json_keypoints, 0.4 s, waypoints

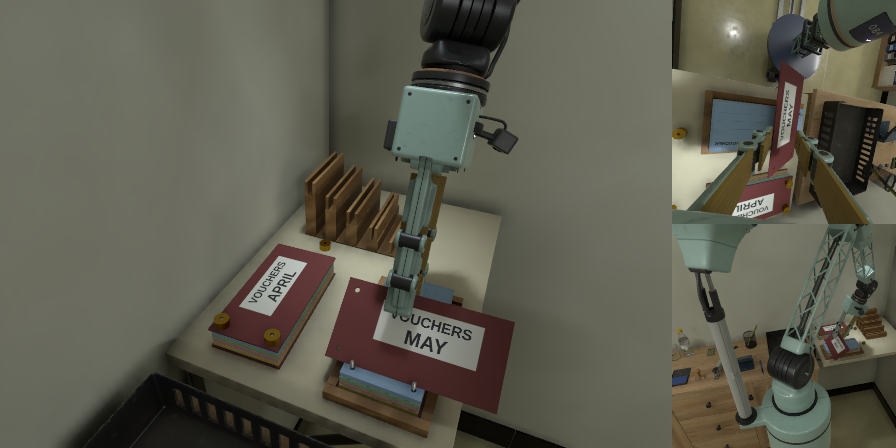R 504 -357 125, -1 43 -91, -1 91 43, 44. Camera 423 61 510, 33 -76 -57, -92 -40 1
{"arm": {"points": [505.1, -407.7, 233.6, 504.7, -385.6, 111.4, 504.3, -327.7, 138.6]}}

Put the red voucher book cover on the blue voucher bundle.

{"arm": {"points": [504.4, -418.1, 193.8, 504.9, -406.6, 70.2, 504.3, -346.6, 92.4]}}
